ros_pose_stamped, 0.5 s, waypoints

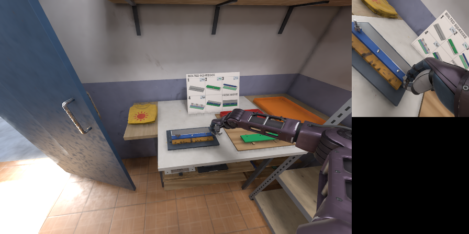R 565 -290 80, 0 0 -100, 100 9 0, 5, tips 13 29 104, 20 49 105, 6 46 105, -8 36 47, -18 35 42. Base. Camera 136 -15 555, 78 -11 -62, -14 -99 0
pose: {position: {x: 0.5646, y: -0.2904, z: 0.0801}, orientation: {x: 0.673, y: 0.740, z: 0.001, w: 0.000}}
gripper: {position: 0.0055}
thumb: {thumb_x: 0.0128, thumb_y: 0.0293, thumb_z: 0.1042}
index: {index_x: 0.0198, index_y: 0.0493, index_z: 0.1049}
middle: {middle_x: 0.0057, middle_y: 0.0455, middle_z: 0.1053}
ring: {ring_x: -0.0081, ring_y: 0.0360, ring_z: 0.0468}
little: {little_x: -0.0183, little_y: 0.0348, little_z: 0.0424}
base: {forward: 0.0000, left: 0.0000, turn_left: 0.000}

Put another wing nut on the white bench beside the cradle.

pose: {position: {x: 0.5477, y: -0.3612, z: 0.0214}, orientation: {x: 0.710, y: 0.704, z: -0.001, w: 0.001}}
gripper: {position: 0.0000}
thumb: {thumb_x: 0.0138, thumb_y: 0.0433, thumb_z: 0.1002}
index: {index_x: 0.0188, index_y: 0.0423, index_z: 0.1029}
middle: {middle_x: 0.0047, middle_y: 0.0395, middle_z: 0.1023}
ring: {ring_x: -0.0082, ring_y: 0.0361, ring_z: 0.0466}
little: {little_x: -0.0177, little_y: 0.0341, little_z: 0.0430}
base: {forward: -0.0001, left: 0.0000, turn_left: 0.000}
